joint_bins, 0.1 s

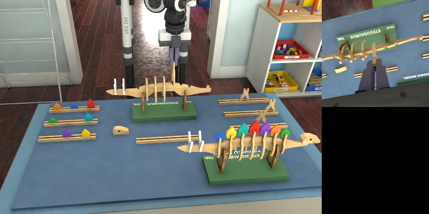R joints -70 106 82 126 73 86 122, 618 32 251, 0 0 -100, -2 100 0, 5. Torso joints 660. Base. Camera 1569 -99 739, -81 7 -59, 8 100 1

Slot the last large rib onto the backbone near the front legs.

129 126 133 129 133 125 127 1 128 128 128 128
